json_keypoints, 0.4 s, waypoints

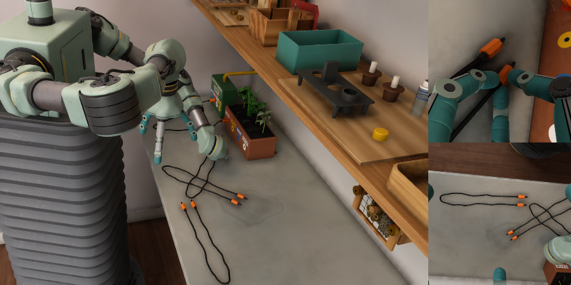R 386 -123 1150, 0 0 -100, 0 100 0, 142, tips 0 -82 147, 71 41 147, -71 41 147. L 505 350 814, 9 78 -62, 7 62 79, 10, tips 0 19 146, 10 -3 145, -9 -3 145. Base. Camera 582 -1016 1765, -6 83 -56, 99 12 7
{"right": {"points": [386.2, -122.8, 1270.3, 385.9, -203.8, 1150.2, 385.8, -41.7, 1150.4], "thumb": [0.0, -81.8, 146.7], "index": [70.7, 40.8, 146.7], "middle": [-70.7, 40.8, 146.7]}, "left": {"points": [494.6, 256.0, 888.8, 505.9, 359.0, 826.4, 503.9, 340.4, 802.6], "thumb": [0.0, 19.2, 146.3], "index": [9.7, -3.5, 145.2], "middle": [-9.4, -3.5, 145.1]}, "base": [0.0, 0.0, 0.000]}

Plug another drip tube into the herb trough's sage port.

{"right": {"points": [385.8, -122.8, 1270.3, 385.7, -203.8, 1150.2, 385.5, -41.7, 1150.4]}, "left": {"points": [458.4, 263.2, 941.6, 508.4, 346.7, 870.7, 501.7, 335.5, 855.6], "index": [-0.2, -2.4, 140.6], "middle": [-0.2, -2.5, 140.5]}, "base": [0.2, 0.0, 0.000]}
